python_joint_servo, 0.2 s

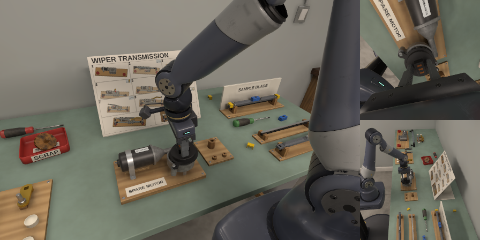R joints -31 27 108 -12 48 135, 375 152 963, 4 -15 -99, 99 -9 6, 37. Torso joints 550. Base. Camera -22 348 1359, 75 -35 -56, -40 -92 4
arm.servo_j([-0.545, 0.472, 1.881, -0.203, 0.838, 2.348])
arm.gripper.move(0.037)
torso.move(0.550)
base.move(0.000, 0.000, 0.000)

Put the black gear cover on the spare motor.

arm.servo_j([-0.549, 0.450, 1.873, -0.199, 0.864, 2.350])
arm.gripper.move(0.038)
base.move(0.000, 0.000, 0.001)
